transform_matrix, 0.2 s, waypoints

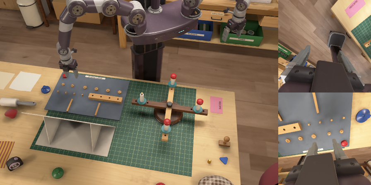R 7 -605 132, 1 1 -100, -57 -82 -1, 52. L 284 343 314, 0 0 -100, 0 -100 0, 94. Base. Camera 1168 -665 1311, -57 25 -78, 42 91 -1
right matrix: 0.822 -0.570 0.009 0.007 -0.570 -0.822 0.012 -0.605 0.000 -0.014 -1.000 0.132; gripper: 0.052
left matrix: 1.000 0.000 -0.001 0.284 0.000 -1.000 0.000 0.343 -0.001 0.000 -1.000 0.314; gripper: 0.094
base: 0.000 0.000 0.000

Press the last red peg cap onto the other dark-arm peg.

right matrix: 0.821 -0.570 -0.002 -0.054 -0.570 -0.821 0.007 -0.623 -0.006 -0.004 -1.000 0.122
